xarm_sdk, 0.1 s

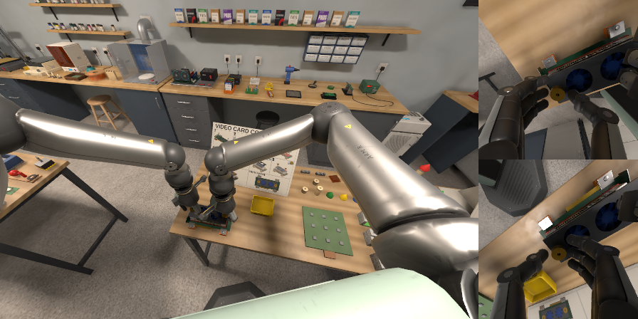R 424 -5 87, 3 2 -100, 78 63 4, 31, tips 0 -25 145, 23 22 146, 0 23 146, -23 22 146. L 473 121 87, 3 2 -100, -78 -63 -4, 30, tips 0 25 145, 23 -23 147, 0 -23 147, -23 -23 146. Base. Head -10 46. Camera 135 -13 700, 68 -12 -72, -17 -98 0
right.set_servo_cartesian([424.2, -5.5, 87.4, 177.8, 0.2, 129.0])
right.set_gripper_position(208)
right.move_thumb(0.0, -25.2, 144.7)
right.move_index(23.0, 22.4, 146.2)
right.move_middle(0.0, 23.4, 146.2)
right.move_ring(-23.0, 22.5, 146.2)
left.set_servo_cartesian([473.4, 121.1, 86.6, -177.9, 0.0, -51.1])
left.set_gripper_position(206)
left.move_thumb(0.0, 24.8, 144.8)
left.move_index(23.0, -22.7, 146.6)
left.move_middle(0.0, -23.4, 146.7)
left.move_ring(-23.0, -22.6, 146.1)
base.move(0.0, 0.0, 0.0)
head.move(-10.0, 46.1)

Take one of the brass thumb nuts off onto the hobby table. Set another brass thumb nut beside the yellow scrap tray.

right.set_servo_cartesian([424.2, -5.2, 87.6, 177.9, 0.2, 129.3])
right.set_gripper_position(156)
right.move_thumb(0.0, -21.7, 144.7)
right.move_index(23.0, 18.9, 146.2)
right.move_middle(0.0, 20.0, 146.2)
right.move_ring(-23.0, 18.5, 146.2)
left.set_servo_cartesian([473.2, 120.9, 86.7, -178.0, 0.0, -50.8])
left.set_gripper_position(140)
left.move_thumb(0.0, 19.8, 144.8)
left.move_index(23.0, -17.7, 146.5)
left.move_middle(0.0, -19.0, 146.7)
left.move_ring(-23.0, -18.6, 146.1)
base.move(0.0, -0.1, 0.0)
